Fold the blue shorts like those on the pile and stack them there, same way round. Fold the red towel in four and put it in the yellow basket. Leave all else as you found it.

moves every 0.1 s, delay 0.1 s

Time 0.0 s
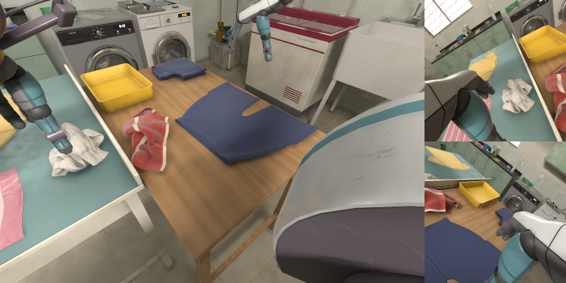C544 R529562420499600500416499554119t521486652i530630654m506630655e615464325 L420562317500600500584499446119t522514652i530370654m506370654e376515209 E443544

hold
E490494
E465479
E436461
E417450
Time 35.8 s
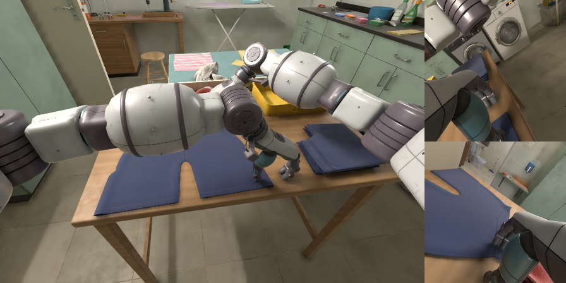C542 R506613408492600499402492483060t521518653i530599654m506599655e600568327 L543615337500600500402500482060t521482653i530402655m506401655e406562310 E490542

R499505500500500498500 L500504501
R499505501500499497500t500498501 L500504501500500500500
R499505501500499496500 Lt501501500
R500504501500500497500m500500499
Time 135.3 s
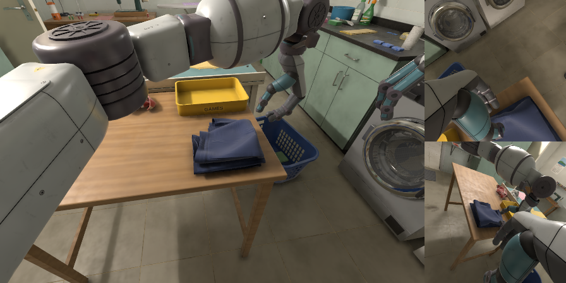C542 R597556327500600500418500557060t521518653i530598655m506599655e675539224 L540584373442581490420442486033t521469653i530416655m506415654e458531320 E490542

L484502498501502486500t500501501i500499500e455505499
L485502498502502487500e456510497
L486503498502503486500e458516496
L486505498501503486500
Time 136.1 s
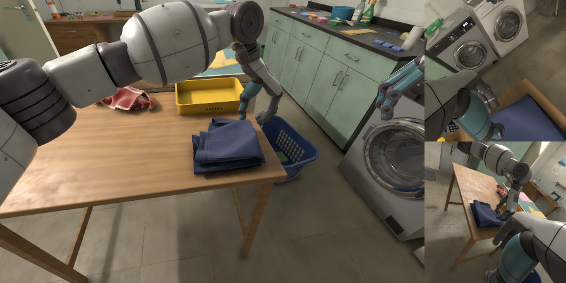C542 R597556327500600500418500557060t521518653i530598655m506599655e675539224 L529588372478598499403478494034t521470654i530415655m506415654e423544317 E490542

L489516499499507489500
L490517499500507490500
L492516499500506491500
L494512499500504493500
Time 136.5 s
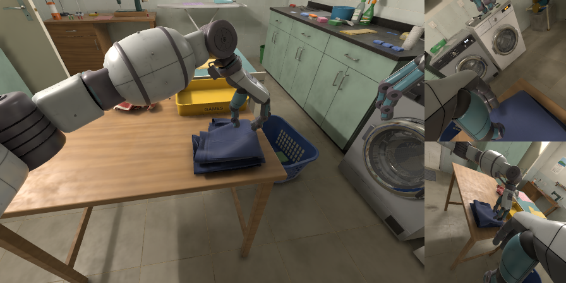C542 R597556327500600500418500557060t521518653i530598655m506599655e675539224 L525595371494600500400494504034t521470654i530415655m506415654e414556313 E490542

L496508499500503496500e493509496
Le498502499
L500501500
hold
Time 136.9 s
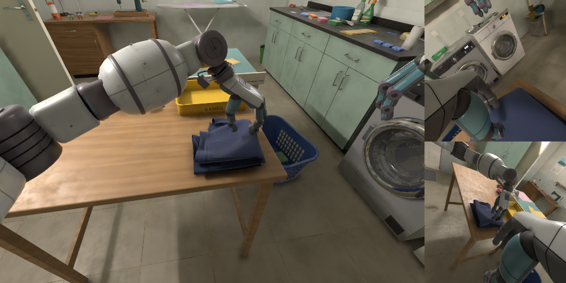C542 R597556327500600500418500557060t521518653i530598655m506599655e676539224 L524598371500600500400500508034t521470654i530415655m506415654e410561311 E490542

hold
hold
L500502500
L500505500
L500506500
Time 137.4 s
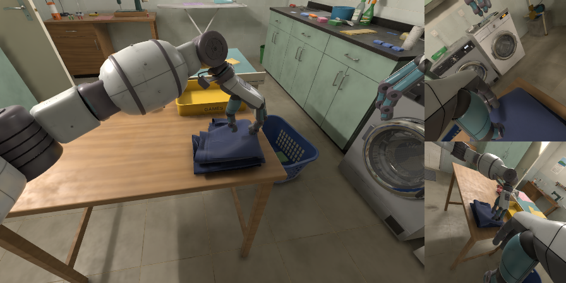C542 R597556327500600500418500557060t521518653i530598655m506599655e675539224 L524598371499600500400499508034t521470654i530415655m506415654e410561311 E490542

L500506500
L500506500
L500506500
L500506500
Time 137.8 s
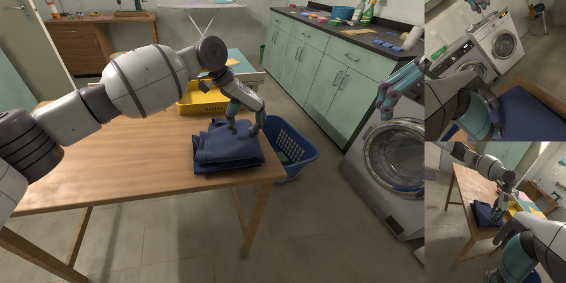C542 R597556327500600500418500557060t521518653i530598655m506599655e675539224 L524601371499600500400499508034t521470654i530415655m506415654e411563311 E490542

L500506500
L500505500
L500505500
L500506500
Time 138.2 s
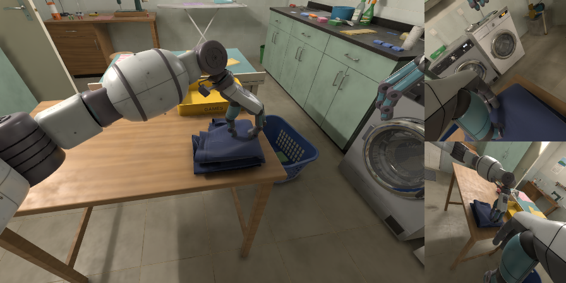C542 R597556327500600500418500557060t521518653i530598655m506599655e675539224 L524604371500600500400500508034t521470654i530415655m506415654e411564310 E490542

L500506500
hold
hold
hold
R499500500 L499496500e499495501
